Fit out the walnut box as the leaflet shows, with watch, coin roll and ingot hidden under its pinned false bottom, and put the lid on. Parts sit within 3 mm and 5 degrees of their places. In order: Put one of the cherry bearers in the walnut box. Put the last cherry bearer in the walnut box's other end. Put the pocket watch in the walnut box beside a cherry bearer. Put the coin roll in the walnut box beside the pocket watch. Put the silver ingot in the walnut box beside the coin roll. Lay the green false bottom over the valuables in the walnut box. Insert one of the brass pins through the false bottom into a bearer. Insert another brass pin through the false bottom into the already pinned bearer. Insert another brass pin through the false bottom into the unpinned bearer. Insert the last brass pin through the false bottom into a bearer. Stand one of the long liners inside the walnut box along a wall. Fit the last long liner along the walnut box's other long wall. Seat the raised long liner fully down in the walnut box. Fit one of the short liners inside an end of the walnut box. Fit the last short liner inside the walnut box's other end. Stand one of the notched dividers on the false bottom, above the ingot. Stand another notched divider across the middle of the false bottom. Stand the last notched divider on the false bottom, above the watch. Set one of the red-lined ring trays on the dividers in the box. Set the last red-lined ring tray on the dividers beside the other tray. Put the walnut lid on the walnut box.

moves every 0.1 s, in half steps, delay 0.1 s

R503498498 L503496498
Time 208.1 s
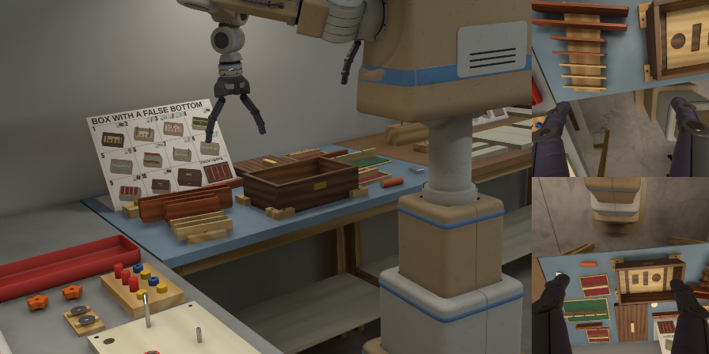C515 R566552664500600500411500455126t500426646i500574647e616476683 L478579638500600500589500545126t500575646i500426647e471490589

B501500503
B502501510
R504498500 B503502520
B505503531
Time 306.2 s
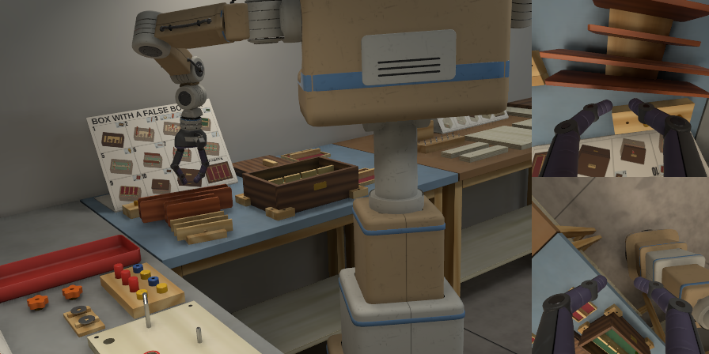C515 R628578673500600500489500401034t500475646i500525647e675484667 L436617673488599506418493443020t500519646i500482646e435515626

L416506543515470503500e509506520
L429506541515474503500
L457514525510482501500
L484518512505492501500
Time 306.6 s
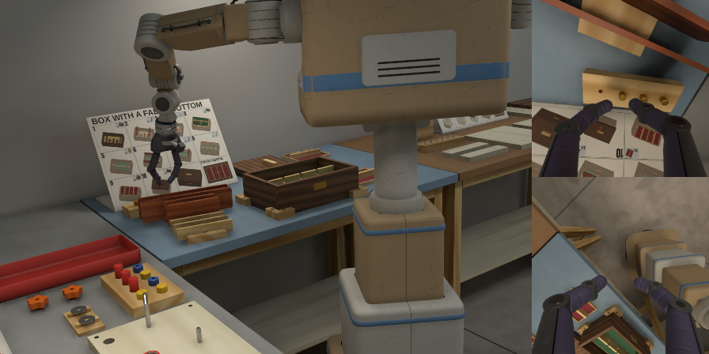C515 R628578673501600500489500401034t500475646i500525647e675485667 L418620682485598513432499427020t500519646i500482646e437517630

hold
hold
L503496498
hold
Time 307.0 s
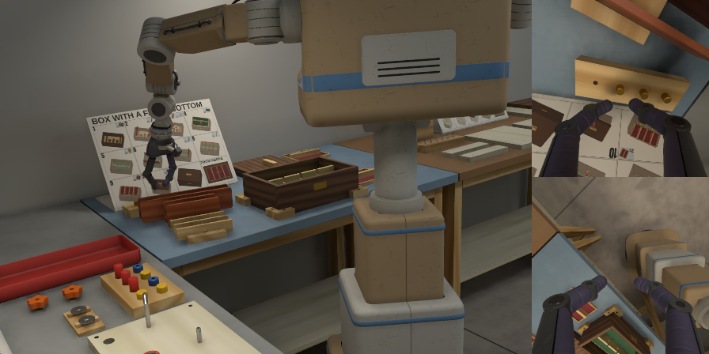C515 R628578673500600500489500401034t500475646i500525647e675485667 L417622683485598514434500425020t500519646i500482646e437518631

L503500498t500501500i500499500
L503508498
L503516498
L503524498
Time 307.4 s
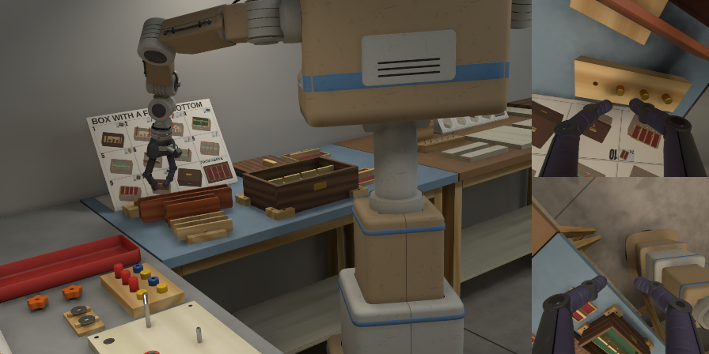C515 R628578673501600500489500401034t500475646i500525647e675485667 L417624683484598514433500425021t500520646i500482646e438520632

L503526498
L503520498
L502512496
L501504497
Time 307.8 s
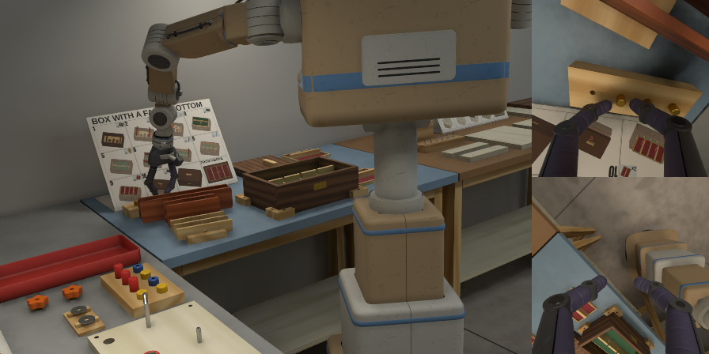C515 R628578673501600500489500401034t500475646i500525647e675485667 L417630683485598514433500425022t500520646i500481646e439523634

hold
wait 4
L503494498
hold
hold
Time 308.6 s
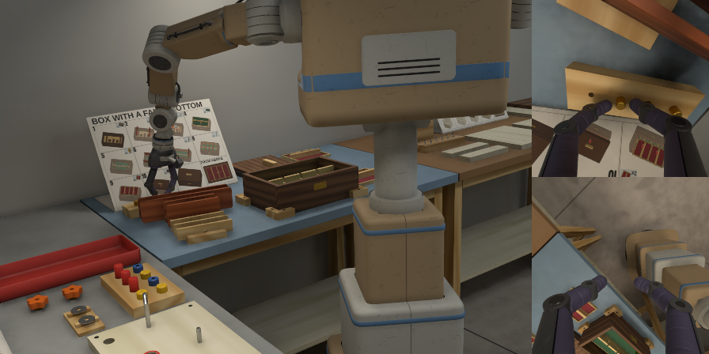C515 R628578673501600500489500401034t500475646i500525647e675485667 L417630683484598514433500425022t500520646i500481646e439523634

Lt500497500i500502500
Lt500494500i500504500
Li500504500
Lt500494500i500505500
Lt500494500i500505500
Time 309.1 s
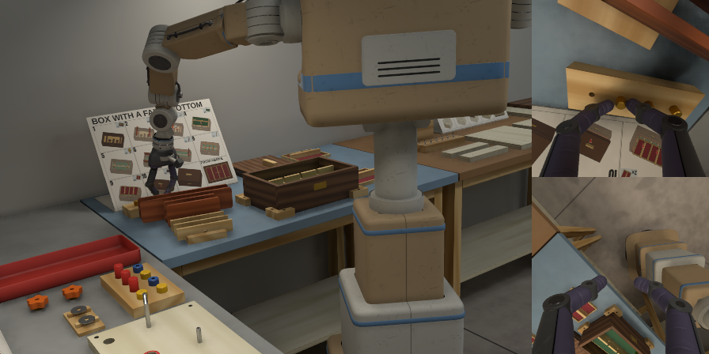C515 R628578673501600500489500401034t500475646i500525647e675485667 L417630683484598514433500425014t500515646i500484646e439523634

Lt500499500i500505500
Lt500495497i500506497
Lt500489494i500515493
Lt500483492i500522489
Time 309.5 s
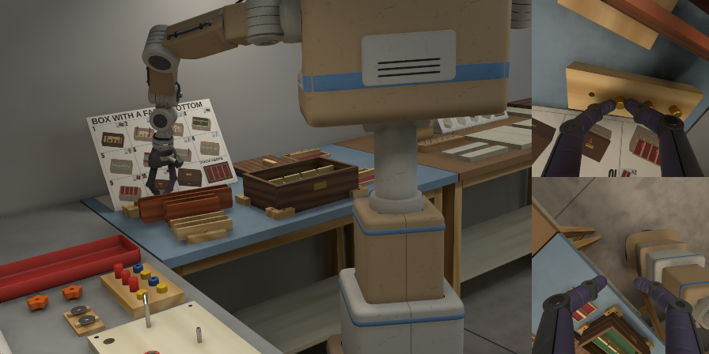C515 R628578673501600500489500401034t500475646i500525647e675485667 L417630683484598514433500425009t500512646i500487647e439523634

L503490498i500522489
L503480498i500523489
L502470496
L502464496
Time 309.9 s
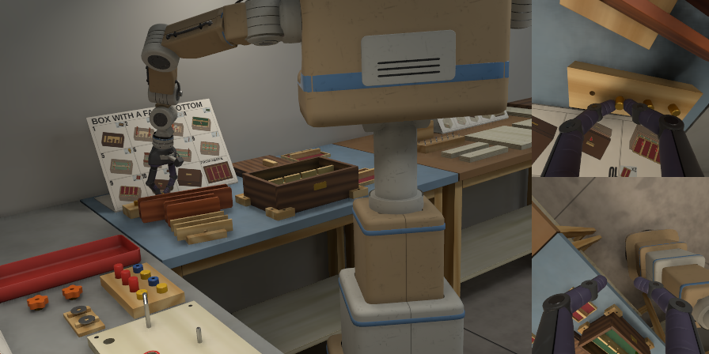C515 R628578673501600500489500401034t500475646i500525647e675485667 L417628683484598514433500425007t500511645i500487646e438521632

L510450497500498500500
L520434498500496500500
L549440497499490498500
L583458496499484498500e500478504
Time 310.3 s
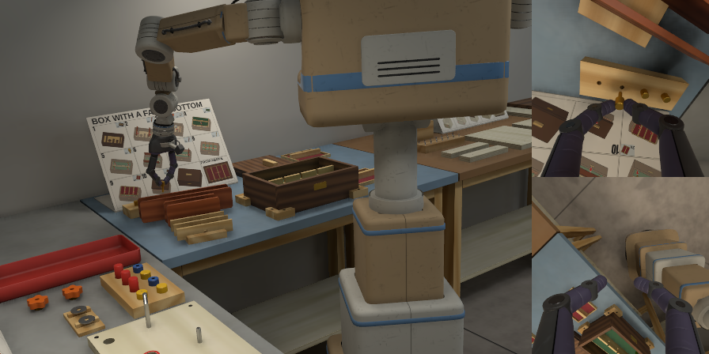C515 R628578673501600500489500401034t500475646i500525647e675485667 L420617683484598514435500424007t500511645i500488646e435515628

L601472495498480501500e509484525
L608480496498478501500
L611482497499478498500
L609482493499478498500
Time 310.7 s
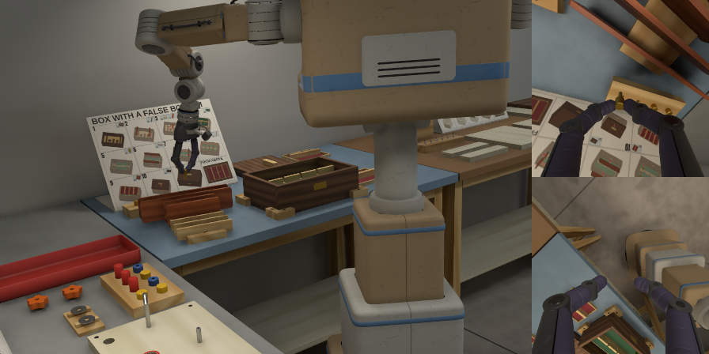C515 R628578673501600500489500401034t500475646i500525647e675485667 L442611682482598511447500415007t500511645i500488646e438513633

L609482493499478498500
L610482495499478498500
L608484496497480499500e554484575
L610482495498480501500e571470584
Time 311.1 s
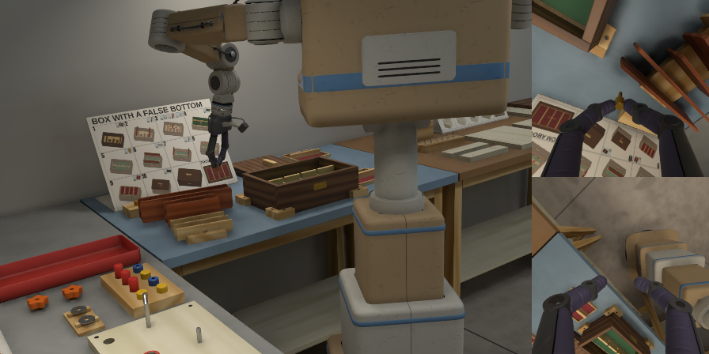C515 R628578673501600500489500401034t500475646i500525647e675484667 L465608681481598508462501407007t500511645i500488646e447512647

L607484494500478500500e577476578
Re500506500 L607490494500478500500e586482571
L587516494500482500500e581502557
L562552495500486500500e564536539
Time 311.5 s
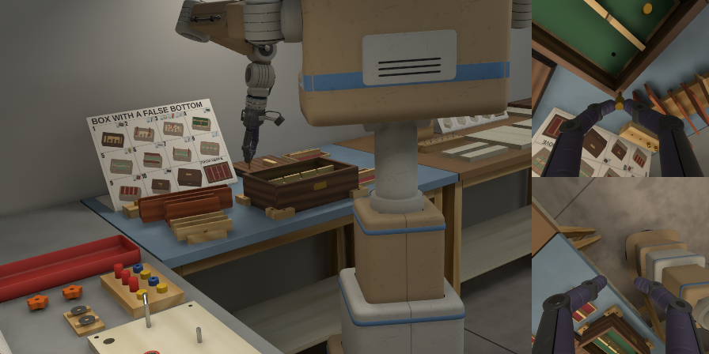C515 R628578673500600500489500401034t500475646i500525647e675485667 L488606680479598505476500403007t500511645i500488646e464509662

L535562496e537546520
L511548499e517540506
L501528497e501530497
Le499512498
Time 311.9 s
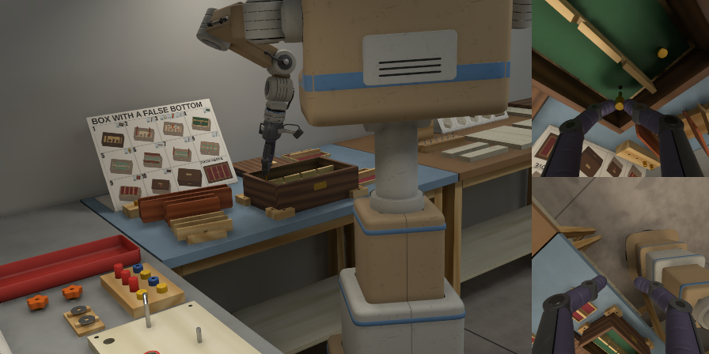C515 R628578674500600500489500401034t500475646i500525647e675485667 L494618680479598504481500402007t500511645i500488646e470517664

hold
hold
hold
hold
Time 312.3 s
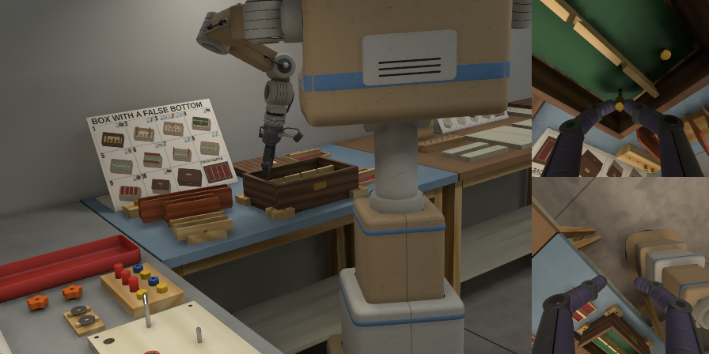C515 R628578673500600500489500401034t500475646i500525647e675485667 L494619680479598504481500402007t500511645i500488646e469517664

hold
L498498497
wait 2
L499498498
L499502498502498499500
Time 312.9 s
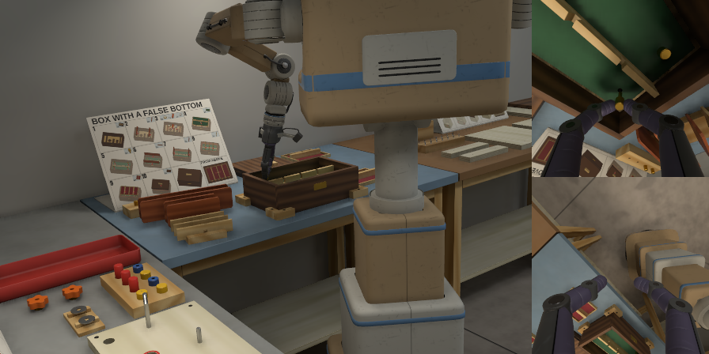C515 R628578673500600500489500401034t500475646i500525647e675485667 L494619680479598504481500402007t500511645i500488646e469517664

L500506496505498497500
L500508496
L500508496
L499506498
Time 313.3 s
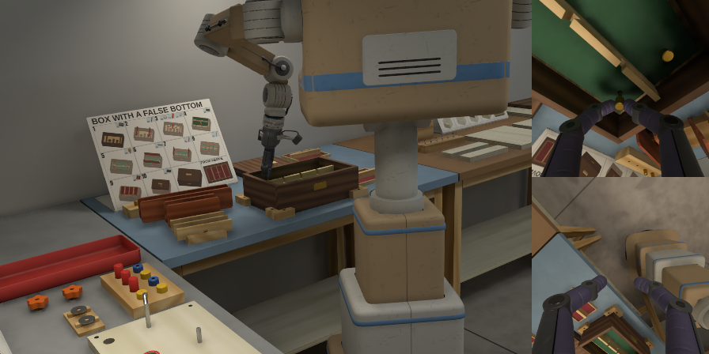C515 R628578673500600500489500401034t500475646i500525647e675485667 L494621679481598506482503402007t500511645i500488646e468519663

L500506500
L501508497
L501508497
L501506497
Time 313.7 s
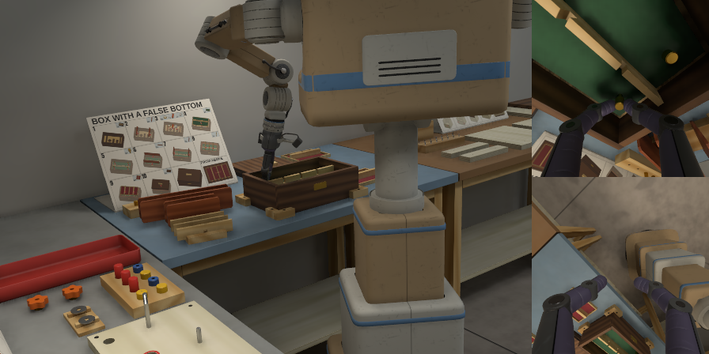C515 R628578673500600500489500401034t500475646i500525647e675485667 L494623680481598506482503402007t500511645i500488646e468520663

L501506497i500523488
L501508497
L501508497
hold
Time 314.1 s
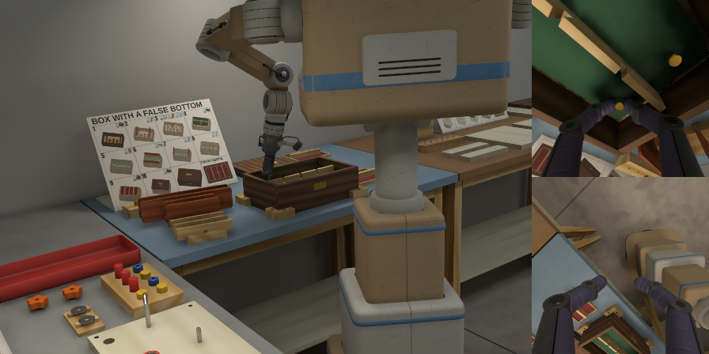C515 R628578673500600500489500401034t500475646i500525647e675485667 L494625679481598506482502402007t500511645i500488646e469522663

hold
L499498498
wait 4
Lt500486494i500522489
Lt500493497i500511495
Lt500501500i500500501
Lt500502500i500498500
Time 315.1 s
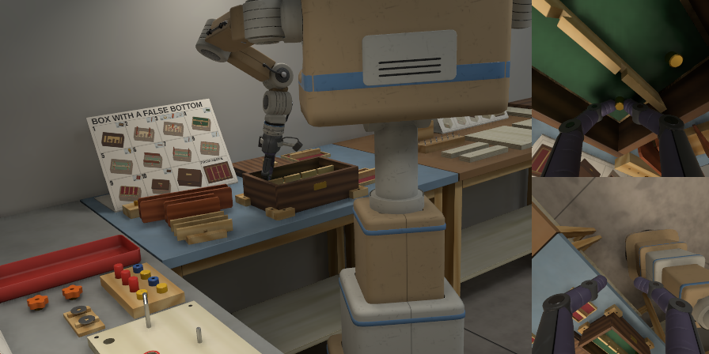C515 R628578673500600500489500401034t500475646i500525647e675485667 L494625679481598506482503402008t500512646i500487646e469522663

L501498497t500504500i500496500
hold
Lt500503500
hold
Lt500502500
L499490498
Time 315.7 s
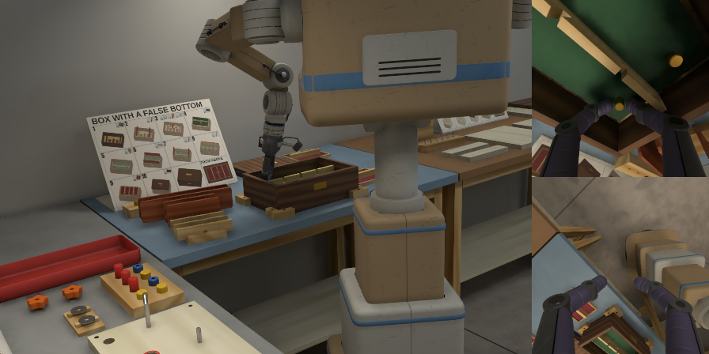C515 R628578673500600500489500401034t500475646i500525647e675485667 L494625679481598506482503402016t500516645i500483646e469522663

L499480498
L496458498t500501500
L489434497500502500500
L463438496500508500500i500499500
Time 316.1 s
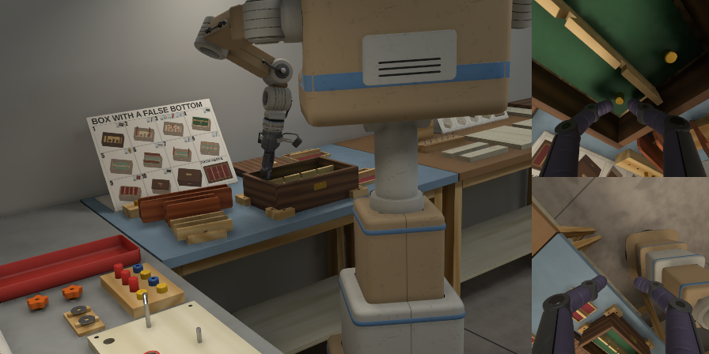C515 R628578673500600500489500401034t500475646i500525647e675485667 L493619679481598506482503402018t500517645i500483646e466516662

L426462496498514501500t500501500
L400486495498518501500
L392500492497518499500e427488436
L392506492500518500500e437490434
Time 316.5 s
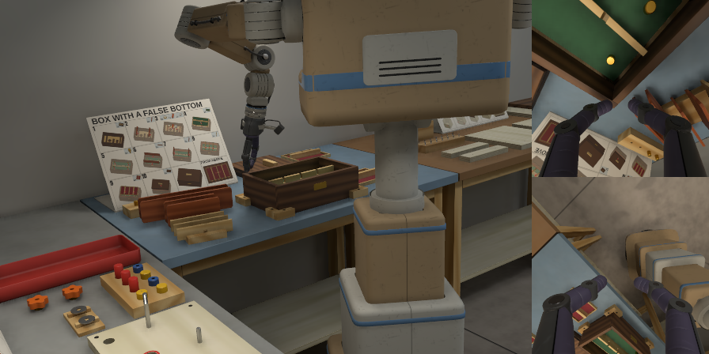C515 R628578673500600500489500401034t500475646i500525647e675485667 L480612679481598508472502404019t500518645i500482646e454512654

L396508495500520500500e444506431
L393508494501520502500e450514429
L392510492499520503500
L393508494499520503500
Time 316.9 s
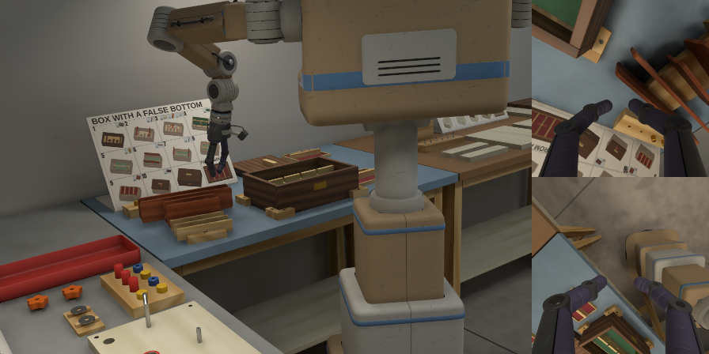C515 R628578673500600500489500401034t500475646i500525647e675485667 L453615678483598510457501410020t500518645i500482646e439513635

L396506495501520502500
L395508493501520502500
L393508494501520502500
L396508495501520502500
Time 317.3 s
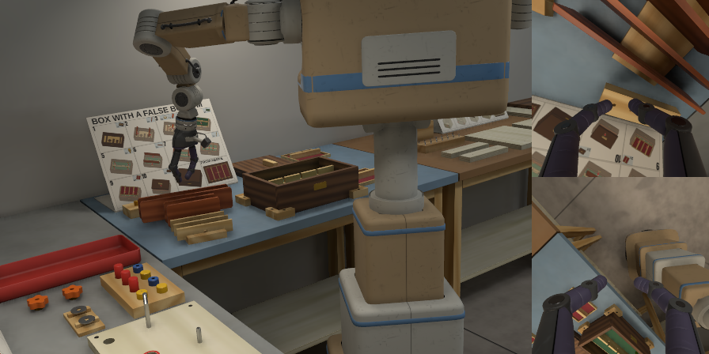C515 R628578673500600500489500401034t500475646i500525647e675485667 L432617678484598511446501416020t500518645i500482646e435514628

L399506493499520503500e501516497
L424510495499516503500e506520506
L461520497501508502500
L486516499
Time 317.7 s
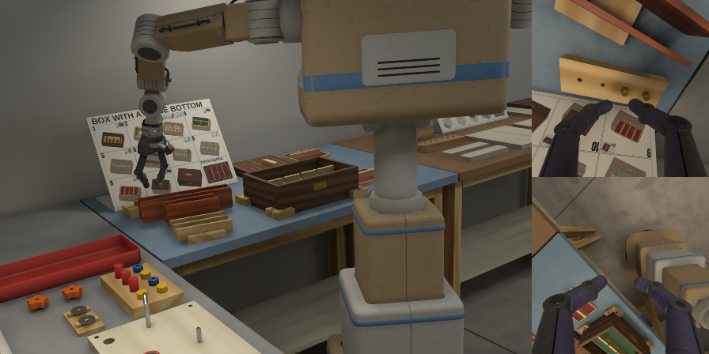C515 R628578673500600500489500401034t500475646i500525647e675485667 L409621677485598513434500425020t500518645i500482646e435518627

hold
hold
hold
hold
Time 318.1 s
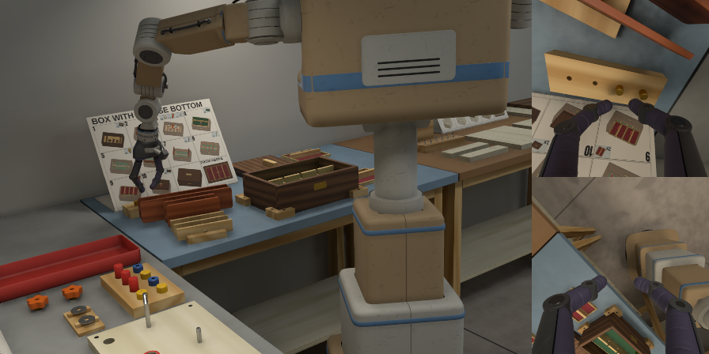C515 R628578673500600500489500401034t500475646i500525647e675485667 L408622677485598514434500425020t500518645i500482646e435518627

hold
hold
L506496499
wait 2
L501498497t500501500i500499500
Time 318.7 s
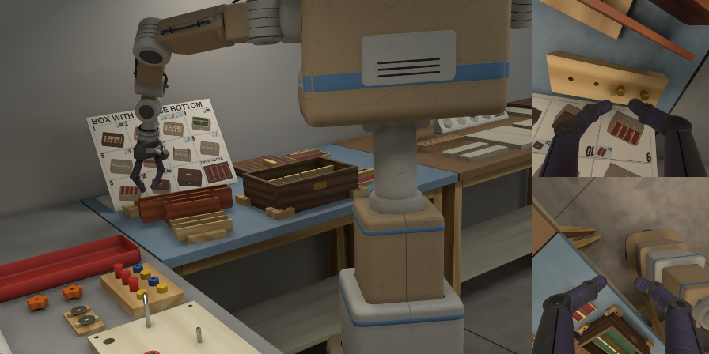C515 R628578673501600500489500401034t500475646i500525647e675485667 L409622677485598514434500425020t500518645i500482646e435518627

L501506497
L502514496
L503520498501502502500
L503526498
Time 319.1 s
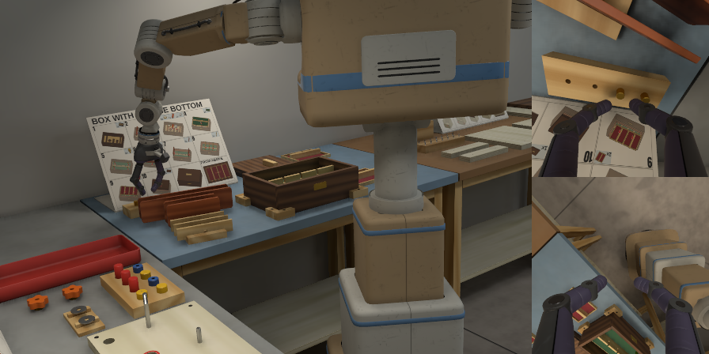C515 R628578673501600500489500401034t500475646i500525647e675485667 L409626677484598514434500425021t500519645i500481646e436521628

L502522499
L502514499
L502506496
hold
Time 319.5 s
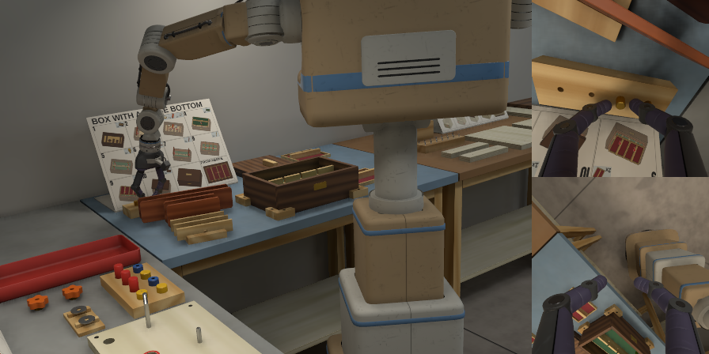C515 R628578673501600500489500401034t500475646i500525647e675485667 L409630677484598514433500425021t500519645i500481646e437523630

hold
hold
Lt500496500i500504500
hold
Li500504500
